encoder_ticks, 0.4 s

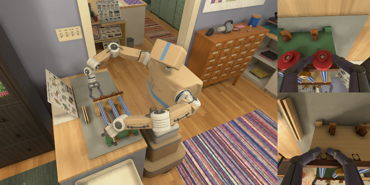R joints 111 29 -122 66 -51 47 -41, 519 -217 156, -1 50 -86, -100 -2 0, 13, tips 0 -15 146, 0 14 147. L joints 115 21 -128 72 -34 44 -19, 518 128 165, -1 -51 -86, 100 1 -2, 45, tips 0 28 146, 0 -34 146. Torso joints 435. Base. Camera 625 750 1116, -32 -65 -69, -91 41 3
3312,2384,656,2801,1471,2579,1576,13,0,-15,146,0,14,147,3352,2284,590,2871,1663,2552,1834,45,0,28,146,0,-34,146,435,0,0,2048

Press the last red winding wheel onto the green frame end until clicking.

3308,2378,666,2808,1472,2569,1588,13,0,-15,146,0,14,147,3348,2273,597,2867,1662,2547,1842,31,0,-2,134,0,12,126,435,0,0,2048
